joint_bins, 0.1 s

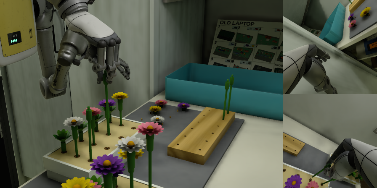R joints 67 89 -53 118 -111 81 -105, 550 -355 256, 1 5 -100, 90 -44 -1, 1, tips 16 37 134, 17 61 136, 7 47 72, -11 46 64. L joints -1 7 -45 139 -51 -110 26, 396 207 71, 11 37 -92, -95 -24 -21, 104, tips 9 10 133, 25 -112 135, 6 -113 135, -11 -113 131. Torso joints 716. Base. Camera 769 -1013 459, -19 92 -34, 98 20 -1

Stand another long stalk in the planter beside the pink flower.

125 127 127 130 125 126 131 0 128 128 128 128 128 128 128 128 128 128 128 128 128 128 128 128 128 128 128 255 128 128 128 128 128 128 128 128 128 128 128 128 128 128 128 128
